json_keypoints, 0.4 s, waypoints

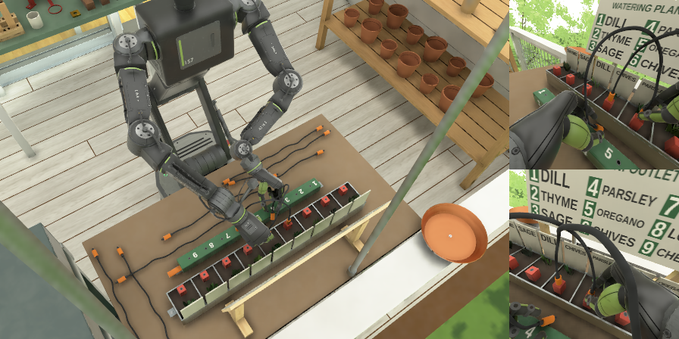R 702 -120 906, 0 44 -90, 100 6 3, 0, tips 18 37 124, 16 58 125, 6 45 63, -10 42 56, -22 42 51. L 622 -48 875, 62 -40 -68, -57 -82 -4, 13, tips 15 -27 124, 16 -66 126, 6 -44 75, -10 -40 66, -21 -39 59. Base. Camera 1137 -503 2206, -43 31 -85, 55 83 3
{"right": {"points": [701.6, -172.5, 1013.5, 691.9, -120.7, 905.2, 711.8, -119.4, 905.9], "thumb": [18.0, 36.6, 123.5], "index": [15.9, 57.7, 124.9], "middle": [6.5, 45.1, 63.1], "ring": [-10.5, 42.0, 56.1], "little": [-22.0, 42.1, 50.9]}, "left": {"points": [547.6, -0.5, 956.3, 613.0, -61.3, 874.4, 631.5, -34.6, 875.8], "thumb": [14.7, -27.4, 124.5], "index": [15.6, -66.3, 125.6], "middle": [6.1, -43.6, 74.8], "ring": [-9.8, -40.1, 66.1], "little": [-21.0, -39.0, 59.4]}, "base": [0.0, 0.0, 0.000]}

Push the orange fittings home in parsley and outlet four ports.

{"right": {"points": [700.3, -169.9, 1000.5, 688.6, -119.2, 891.9, 708.6, -117.8, 892.2], "thumb": [21.1, 73.8, 103.2], "index": [23.7, 22.3, 103.4], "middle": [6.4, 45.1, 63.0], "ring": [-10.7, 42.2, 56.0], "little": [-21.3, 41.3, 51.3]}, "left": {"points": [544.0, 0.9, 952.3, 617.4, -59.3, 877.2, 633.6, -31.4, 877.6], "thumb": [14.6, -27.5, 124.5], "index": [15.4, -66.5, 125.7], "middle": [6.1, -43.5, 74.6], "ring": [-10.0, -40.8, 65.5], "little": [-20.8, -39.0, 59.5]}, "base": [-0.1, -0.1, 0.000]}
